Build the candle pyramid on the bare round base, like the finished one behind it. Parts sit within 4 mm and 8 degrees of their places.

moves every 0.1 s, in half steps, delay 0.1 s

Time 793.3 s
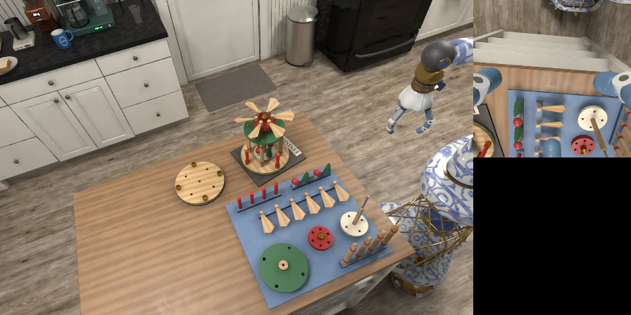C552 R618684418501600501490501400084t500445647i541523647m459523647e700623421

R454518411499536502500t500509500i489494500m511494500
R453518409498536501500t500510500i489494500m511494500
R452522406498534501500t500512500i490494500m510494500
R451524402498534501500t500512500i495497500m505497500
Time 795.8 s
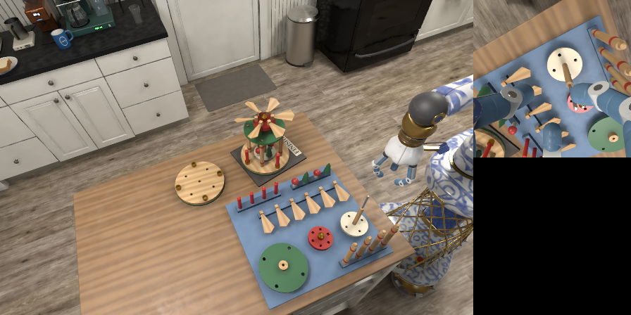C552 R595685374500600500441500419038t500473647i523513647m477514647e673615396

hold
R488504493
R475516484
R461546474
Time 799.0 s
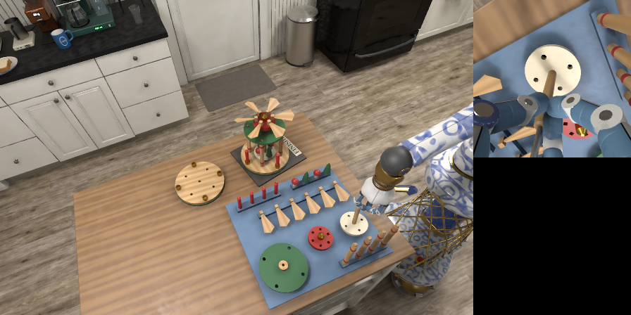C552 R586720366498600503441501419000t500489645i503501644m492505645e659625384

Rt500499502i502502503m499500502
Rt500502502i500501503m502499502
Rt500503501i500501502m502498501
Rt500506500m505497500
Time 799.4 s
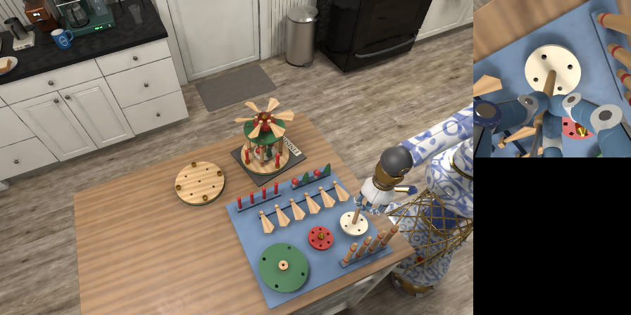C552 R586720366498600503441501419003t500488647i505502646m491506647e659625384

Rt500507499m505497499
Rt500504498i495497498m506497497
Rt500505497i494496497m507496496
Rt500505497m507496496
hold
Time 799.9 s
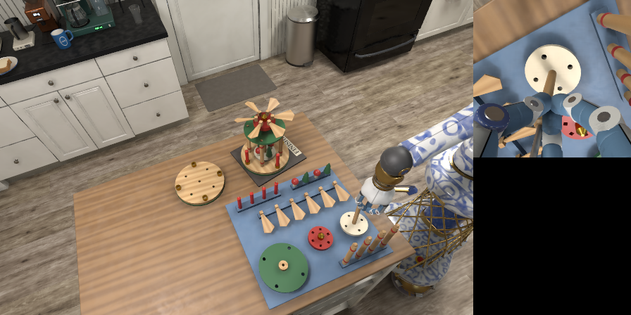C552 R586720366498600503441501419000t500492647i505503647m493504648e659625384

hold
Rt500504498i495497497
Rt500497499i503501498m499501498
Rt500487499i513507499m489506499
Rt500483499i518510499m484509499
Rt500485500i516509501m485509500
Rt500492500m491506500
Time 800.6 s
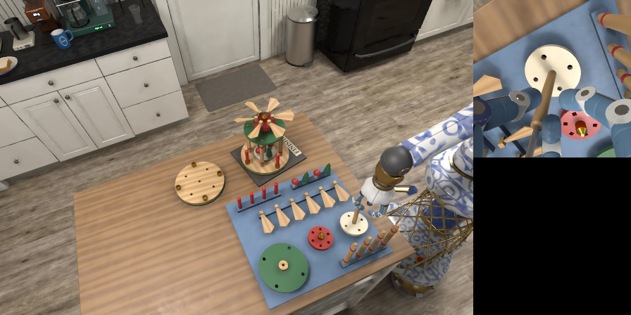C552 R586720366498600503441501419030t500476646i519511646m480511646e659625384

hold
Ri501501500m499501500
hold
hold
R492502494496500499500
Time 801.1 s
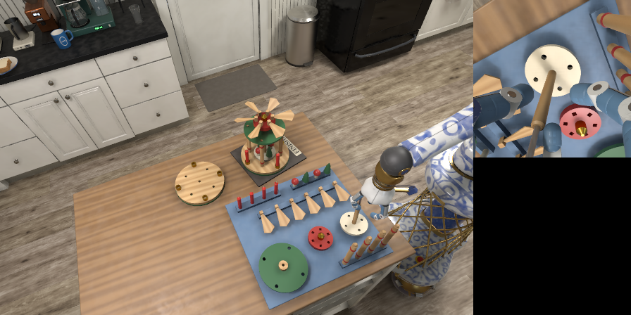C552 R586720366498600503441501419038t500473646i523513647m477514646e659625384

R483506490493500498500
R480510502490500495500
R480510516486500494500
R485508527486500496500
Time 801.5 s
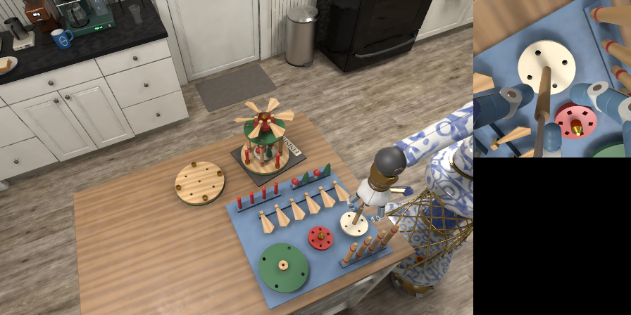C552 R583721365500600498441499419038t500473646i523513647m477514646e656627385

R487508527489502497500
R492506517493502498500
hold
hold
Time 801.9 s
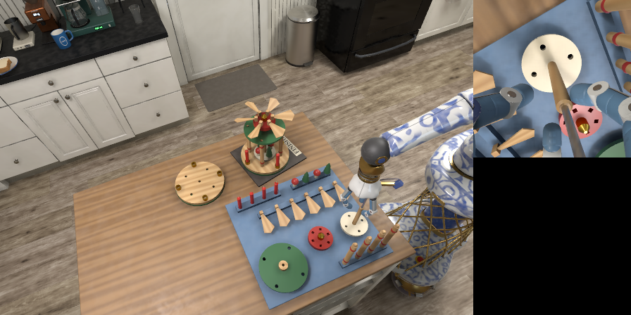C552 R580723370503599490440494420038t500473646i523513647m477514646e652628389

hold
Rt500502500i498499500m501499500
Rt500504500i495497500m504498500
Rt500504500
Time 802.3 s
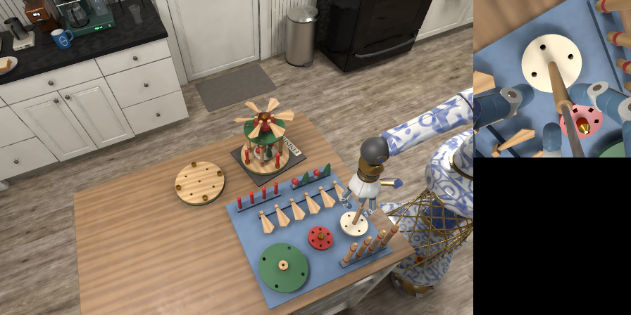C552 R580723370503599490440494420037t500474646i522513647m477513646e652627389

Rt500504500i495497500m504498500
Rt500504500i495497500m504498500
Rt500504500i495497500m504498500
Rt500504500i495497500m504498500
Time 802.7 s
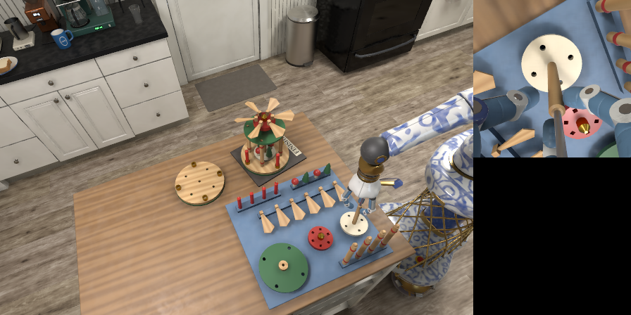C552 R580723370503599490440494420025t500479646i516509647m482511646e652627389

Rt500504500i495497499m504497500
Rt500504500i495497499m504497500
Rt500504500i495497500m504497500
Rt500504500m504498500
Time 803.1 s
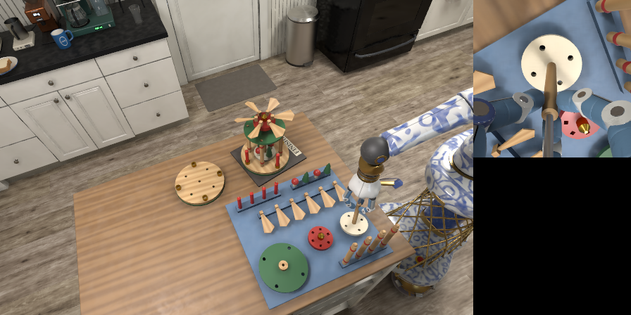C552 R580723370503599490440494420014t500484646i511506646m486508647e652627389

Rt500502500i498499500m504498500
Rt500502499i497498498m504498498
Rt500505497i492496495m507496495
Rt500508496i488494493m511494493
Rt500508496i489494493
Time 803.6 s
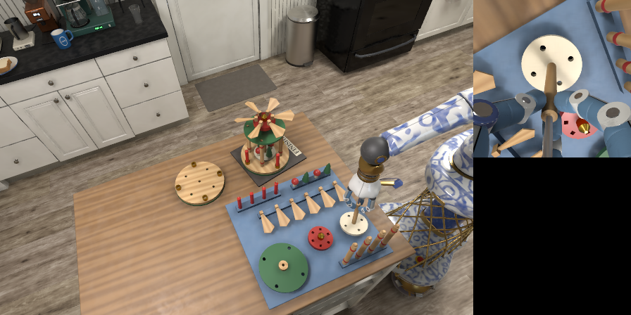C552 R580723370503599490440494420010t500485646i509505647m488507647e652627389

hold
hold
R502476501i491495495m510494495
R504450501t500507497m509494495
R509422504t500506497i491496495
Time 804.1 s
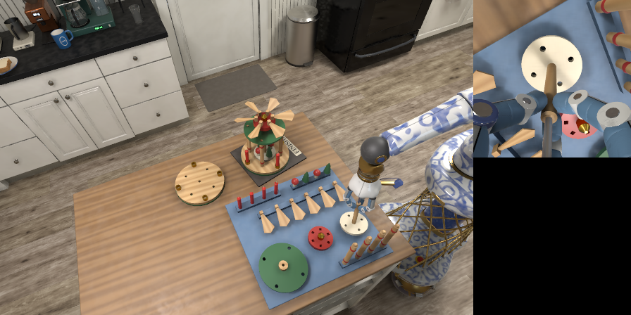C552 R580721370503599490440494420009t500486646i509505646m488507646e653627389

R516404506m509495495
R519394509i492496495
R521392508
R519392509
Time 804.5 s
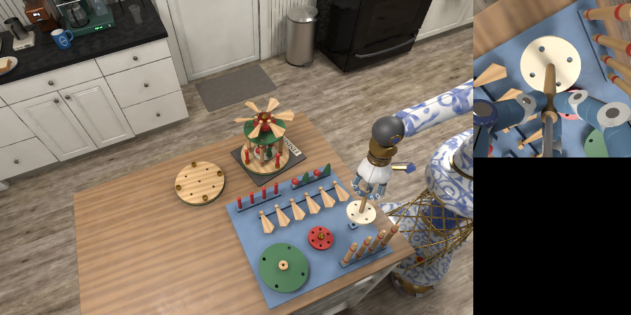C552 R583702371503599490440493420009t500486646i509505646m488507646e660622393

R519394509499498498500
R521394507
R521394507m508495496
R521392508
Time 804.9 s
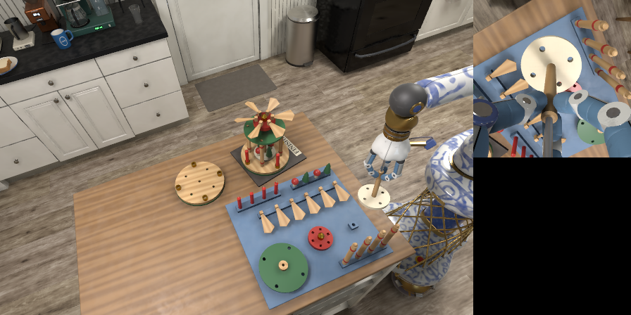C552 R588679373503599489441493420009t500486646i509505646m488507646e666618397

R519394509
R519396507
R519400507
R516420506
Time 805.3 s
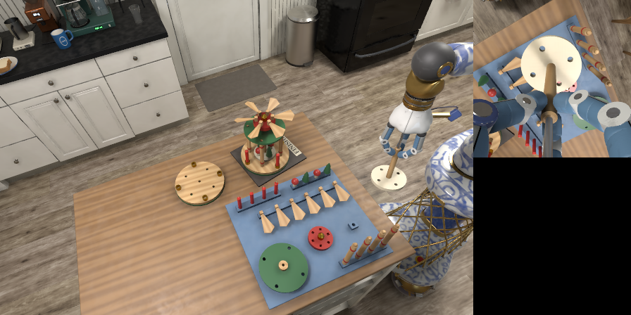C552 R592656374503599489441493420009t500486646i509505646m488507646e666617398

R509446504
R504472501
hold
hold
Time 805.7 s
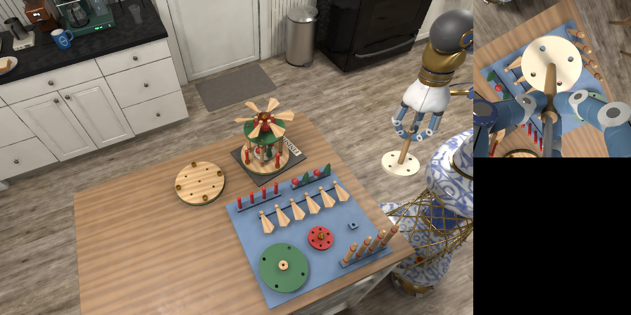C552 R595643375503599490441494420009t500486646i509505646m488507646e663619398

hold
hold
B500497501
B499493503
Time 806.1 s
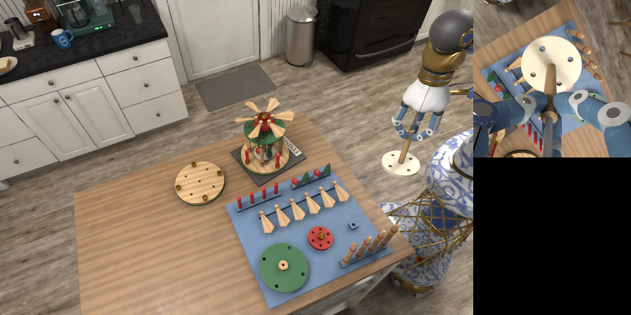C552 R595643375504599489441494420009t500486646i509505646m488507646e662619398

B498490506
B497487507
B497484508
B497481510
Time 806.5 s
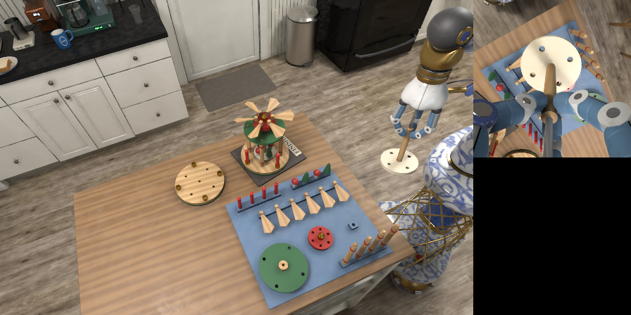C552 R594643377504599490442494419009t500486646i509505646m488507646e662619401

B497477512
B496474513
B495471515
B495469516
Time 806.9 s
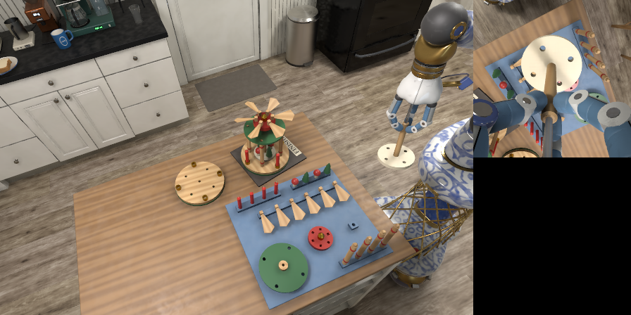C552 R593643383504599490445494417009t500486646i509505646m488507646e660619408

B495466518
B494463519
B494460520
B494458521
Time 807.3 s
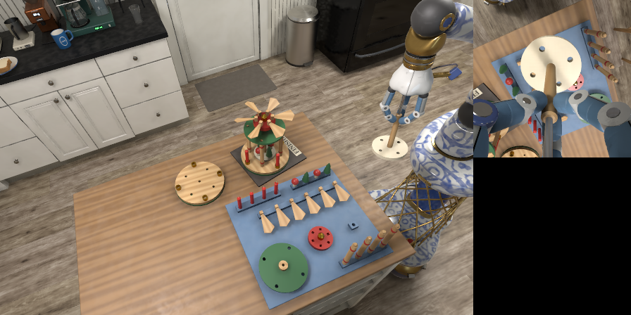C552 R591643392505599490450494414009t500486646i509505646m488507646e656619423

B493456523
Ri492496496m508494496 B493454524
B493452525
B493450526
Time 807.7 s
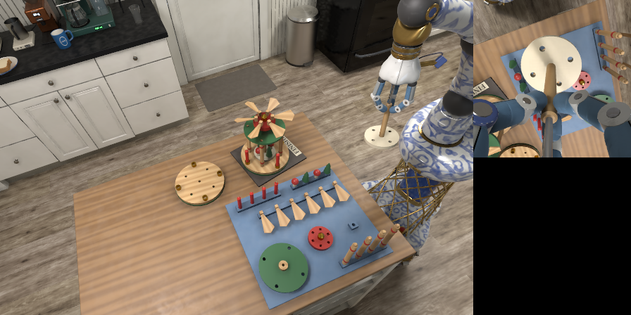C552 R589643401505599490455494411009t500486646i509505646m488507646e652619434

B492448526
B492447527
B492446528
B492445529
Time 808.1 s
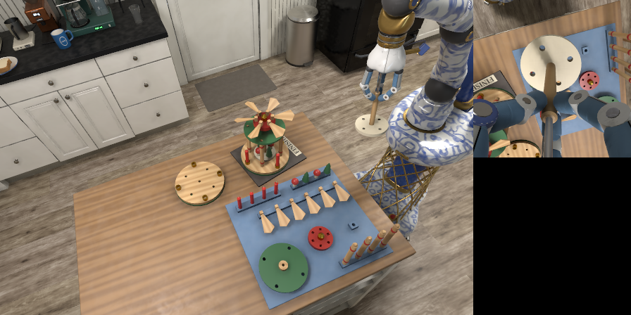C552 R584643413506599491462494408009t500486646i509505646m488507646e644619451

B491443529
B491443529
B492443529
B492442529
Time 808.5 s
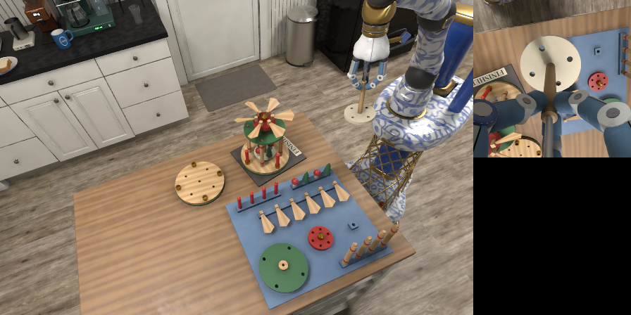C552 R578643425507599491470494405009t500486646i509505646m488507646e635619469

B492442530
B491442530
B491443530
B492443529
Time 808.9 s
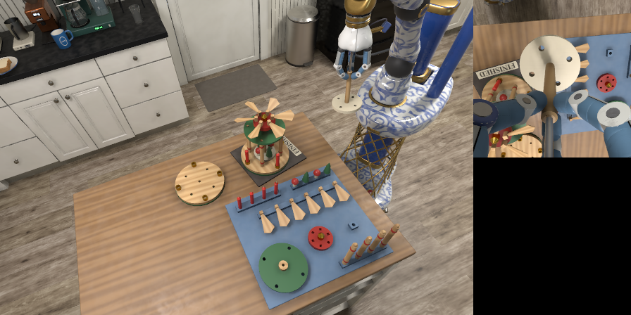C552 R571643437508599492479494402009t500486646i509505646m488507646e624619486

B492444529
B492445528
B492446528
B492447527
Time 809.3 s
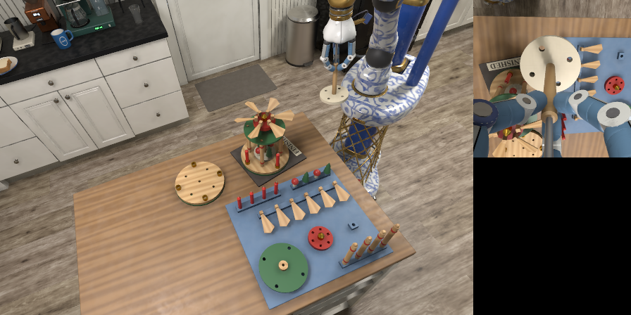C552 R563643449508599493487494401009t500486646i509505646m488507646e611619501

B492449526
B493450525
B493452525
B493454524
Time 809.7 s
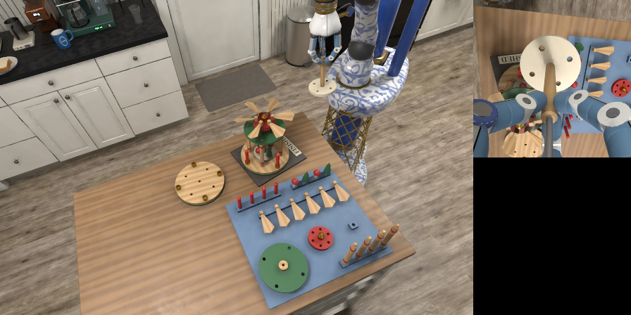C552 R554643459509599493496494400009t500486646i509505646m488507646e596619517

B493456523
B494458521
B494461520
B494464519
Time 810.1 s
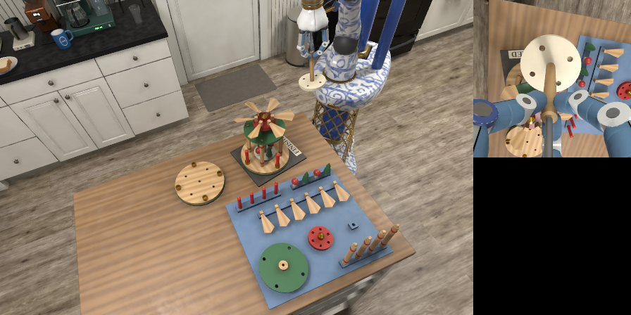C552 R546643467509599494503494400009t500486646i509505646m488507646e584619527

B494466517
B495469516
B496472515
B496475513
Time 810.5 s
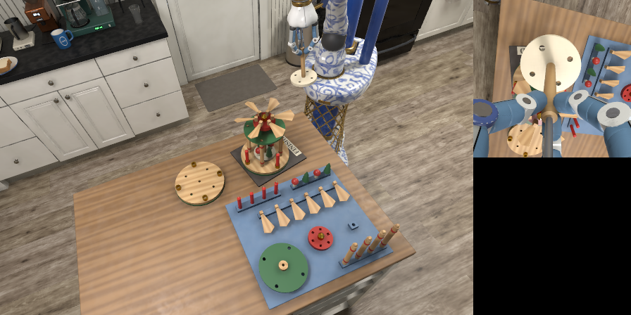C552 R540643472510599494508494401009t500486646i509505646m488507646e576619534

B496478511
B497481509
B498484508
B498487507
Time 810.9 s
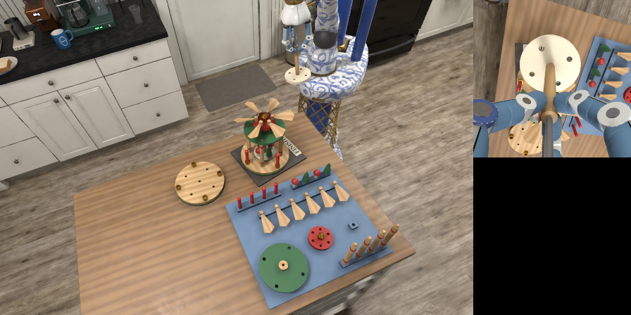C552 R536643475510599495511494401009t500486646i509505646m488507646e571619538

Rt500505498m509494495 B498491505
B499494503
hold
B501496504
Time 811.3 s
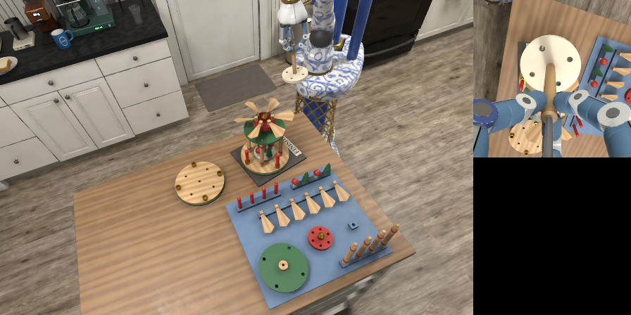C552 R535643477510599495512494401009t500486646i509505646m488506646e568619540

B503490511
B507480521
B510471530
B513464539
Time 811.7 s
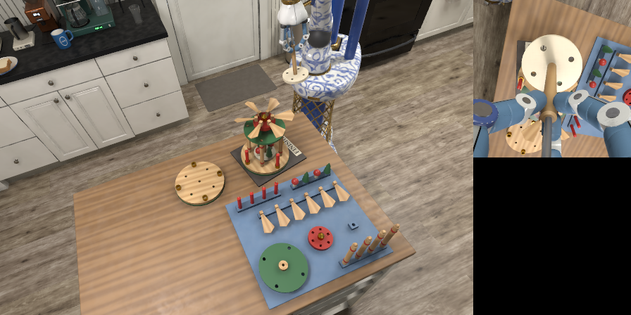C552 R534643475510599495517494402009t500486646i509505646m488506646e563619539

R498500501 B516457546
B518451553
B520446558
B523441563
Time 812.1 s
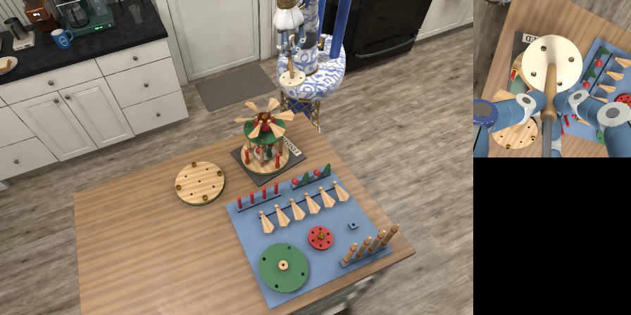C552 R530643468511599497531494405009t500486646i509505646m488506646e549619536

B525438567
B525435570
B525434571
B525435570
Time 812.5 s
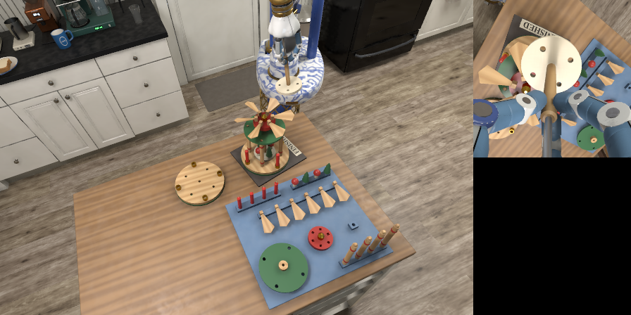C552 R527643460511599499547494412009t500486646i509505646m488506646e536619530

B526436569
B525438567
B523441563
B520445558
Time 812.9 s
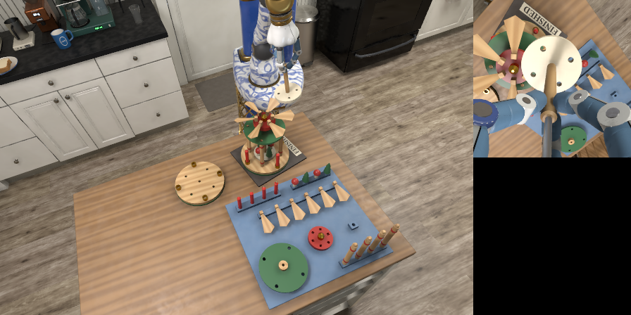C552 R525643449511599501564494423009t500486646i509505646m488506646e519619520

B518451553
B516457547
B513464539
B510471530
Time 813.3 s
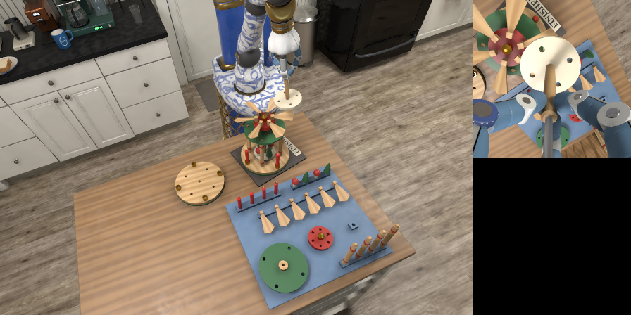C552 R525643440511599503576494435009t500486646i509505646m488506646e508619510

B507480521
B504488512
hold
hold
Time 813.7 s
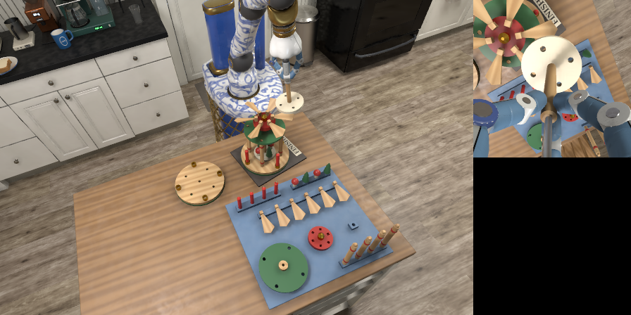C552 R526643437511599504580494440009t500486646i509505646m488506646e504619505

hold
hold
hold
Rt500506497i493496496m509495495
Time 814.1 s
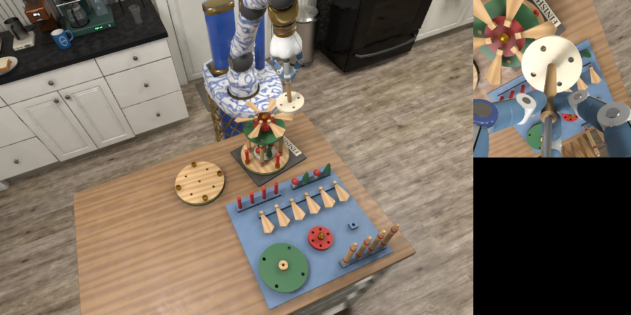C552 R526643437511599504580494440009t500486646i509505646m488506646e504619505

hold
hold
R480500495500504500500
R456500492501512502500
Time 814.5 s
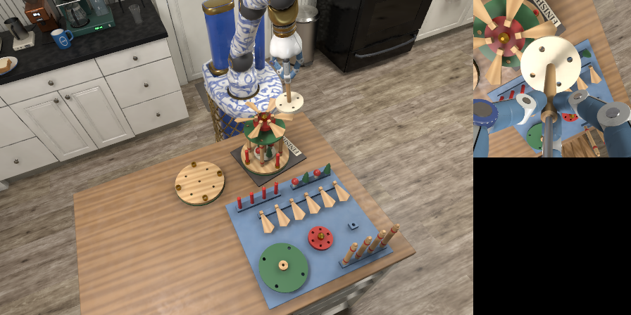C552 R526643437511599504580494440009t500486646i509505646m488506646e504619505

R425508486502520501500
R403518480503528503500
R389526476504536505500
R383528477504542505500
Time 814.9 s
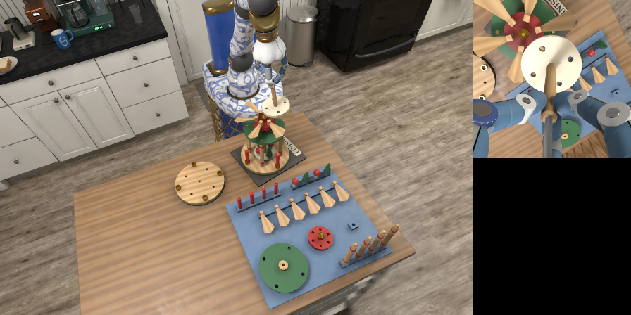C552 R511645434510599504571495430009t500486646i509505646m488506646e500618505

R383530477502546506500
R383532476502550508500
R385536475502552508500
R387540476502552508500
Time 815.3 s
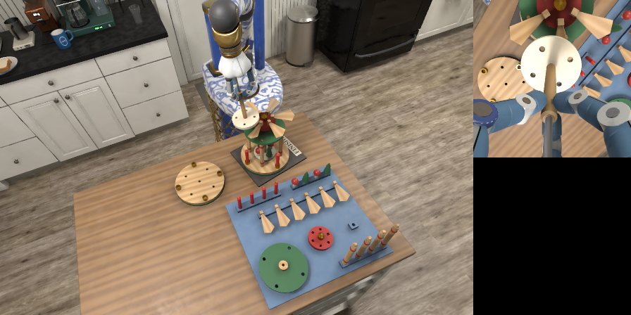C552 R486652430507600503544500410009t500486646i509505646m488506646e494619503

R390548478502552508500
R396560480502552506500
R405574480502552506500
R416584483500552506500
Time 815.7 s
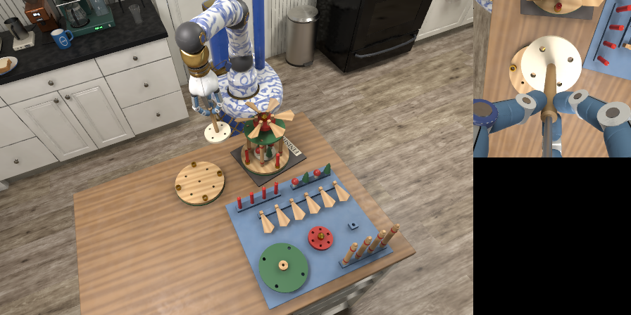C552 R462662425504600503506503400009t500486646i509505646m488506646e488622496

R429596485500550506500
R440606488500548506500e504516476
R455612488500544506500
R468614490498540507500
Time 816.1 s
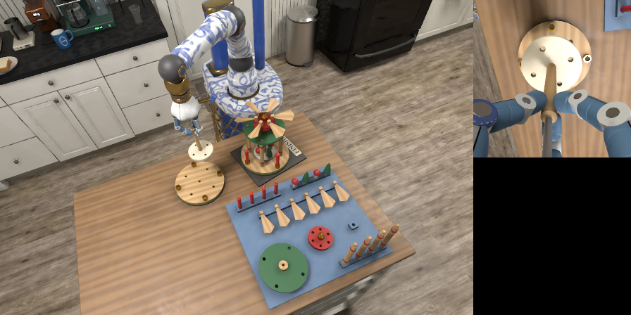C552 R446683422502600503469503405009t500486646i509505646m488506646e486626491

R480610495497534505500
R489600497499526504500
R495582497499516502500i493497496m508494495
R499560498499508502500
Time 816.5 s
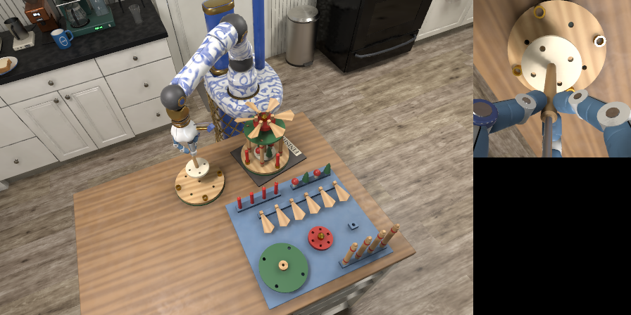C552 R440709421499600503445502417009t500486646i509505646m488506646e487631485

R501530502
hold
Rt500505498i494497497m506495496
Rt500504498i496498498m505496497
